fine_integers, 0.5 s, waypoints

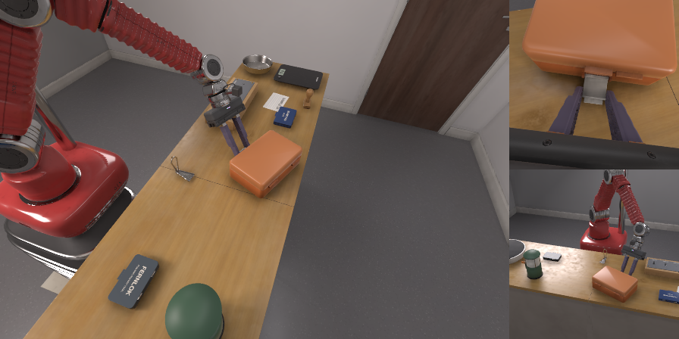R 579 300 920, 49 -20 -85, -38 -92 -1, 40. Camera 780 -266 1521, -17 63 -76, 95 32 5
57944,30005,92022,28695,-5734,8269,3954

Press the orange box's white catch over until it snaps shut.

57950,29994,92422,29278,-5850,6672,3395
